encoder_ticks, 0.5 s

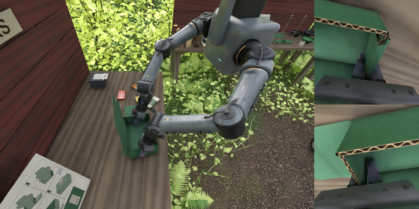R joints 73 -9 -108 48 -55 -20 145, 590 61 20, 36 1 -93, -2 100 1, 14. L joints 74 44 -103 81 -48 -20 122, 591 303 37, 35 1 -94, 0 100 1, 13. Torso joints 449. Base. Camera 626 721 855, -19 -67 -72, -97 25 2
2873,1949,818,2589,1420,1821,3698,14,2888,2553,881,2969,1506,1826,3435,13,449,0,0,2048

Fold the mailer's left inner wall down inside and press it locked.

2872,1951,817,2592,1423,1818,3699,14,2879,2552,882,2964,1518,1830,3428,0,449,0,0,2048
